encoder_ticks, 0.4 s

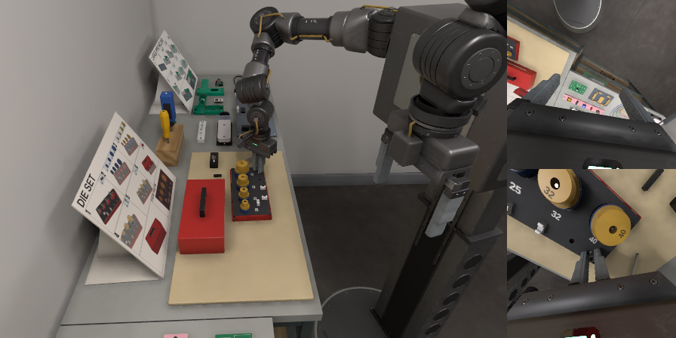R joints 81 59 -119 116 -58 -20 -71, 372 -390 50, 0 -1 -100, 56 -83 1, 12. L joints 146 34 -121 136 -60 34 -171, 371 230 422, 0 0 -100, 0 100 0, 110. Torso joints 873. Base. Camera 713 523 755, -27 -76 -59, -95 32 2
2965,2716,695,3371,1387,1816,1243,12,3713,2431,672,3590,1369,2438,97,110,873,0,0,2048

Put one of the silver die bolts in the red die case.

2964,2716,695,3370,1389,1815,1242,27,3713,2431,672,3590,1369,2438,97,110,873,0,0,2048
